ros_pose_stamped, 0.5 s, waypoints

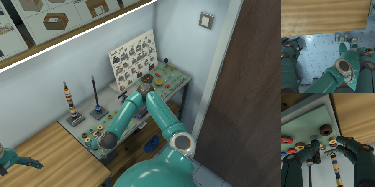R 471 -11 56, 63 3 -78, 14 98 16, 36, tips 0 -27 146, 12 26 147, -12 26 147. L 292 328 396, 0 0 -100, 0 -100 0, 126, tips 0 75 145, 12 -74 147, -12 -74 147. Base. Camera -176 228 1058, 55 -46 -70, -64 -77 1
right_pose: {position: {x: 0.4708, y: -0.0113, z: 0.0561}, orientation: {x: 0.095, y: 0.938, z: 0.052, w: 0.329}}
right_gripper: {position: 0.0363}
right_thumb: {thumb_x: 0.0000, thumb_y: -0.0271, thumb_z: 0.1457}
right_index: {index_x: 0.0115, index_y: 0.0263, index_z: 0.1468}
right_middle: {middle_x: -0.0115, middle_y: 0.0263, middle_z: 0.1466}
left_pose: {position: {x: 0.2925, y: 0.3278, z: 0.3961}, orientation: {x: 1.000, y: 0.000, z: 0.000, w: 0.000}}
left_gripper: {position: 0.1261}
left_thumb: {thumb_x: 0.0000, thumb_y: 0.0751, thumb_z: 0.1454}
left_index: {index_x: 0.0115, index_y: -0.0741, index_z: 0.1465}
left_middle: {middle_x: -0.0115, middle_y: -0.0741, middle_z: 0.1465}
base: {forward: 0.0000, left: 0.0000, turn_left: 0.000}

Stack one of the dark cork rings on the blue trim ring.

right_pose: {position: {x: 0.4714, y: -0.0102, z: 0.0289}, orientation: {x: 0.095, y: 0.938, z: 0.052, w: 0.329}}
right_gripper: {position: 0.0268}
right_thumb: {thumb_x: 0.0000, thumb_y: -0.0221, thumb_z: 0.1457}
right_index: {index_x: 0.0115, index_y: 0.0213, index_z: 0.1468}
right_middle: {middle_x: -0.0115, middle_y: 0.0213, middle_z: 0.1466}
left_pose: {position: {x: 0.2926, y: 0.3277, z: 0.3961}, orientation: {x: 1.000, y: 0.000, z: 0.000, w: 0.000}}
